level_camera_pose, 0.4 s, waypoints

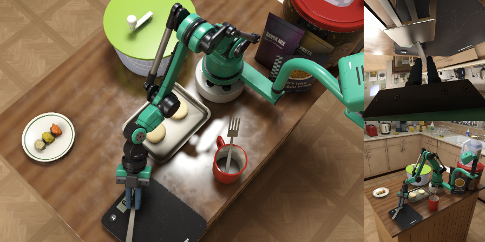R -114 942 178, -6 67 -74, 100 1 -7, 10. Camera 1877, 0 92 38, 100 0 0
R472736295494567426600501493010

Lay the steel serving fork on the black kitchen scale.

R484740284512567427599500516000
